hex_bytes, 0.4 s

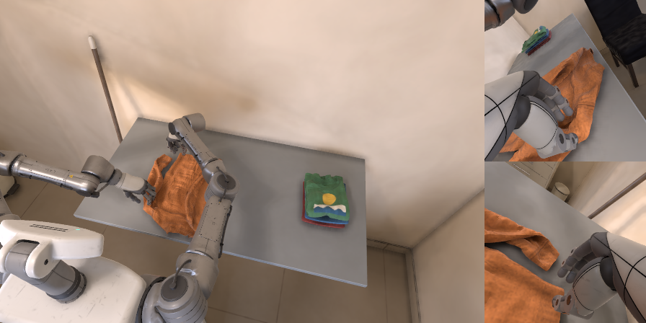R -281 1059 886, 4 100 -2, -91 5 41, 28, tips 15 28 134, 25 73 135, 6 73 135, -11 74 131. L -390 1049 616, 9 100 0, -100 9 3, 28, tips 15 -29 134, 25 -73 135, 6 -74 135, -11 -75 131. Base. Camera 1104, 1 79 62, 100 -1 0

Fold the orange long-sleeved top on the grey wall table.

7FD8148E28088087DBBAB80080080080080080080080080080080080081780C91280080D82AB638008008008007FF7F1800800800800800800800800800
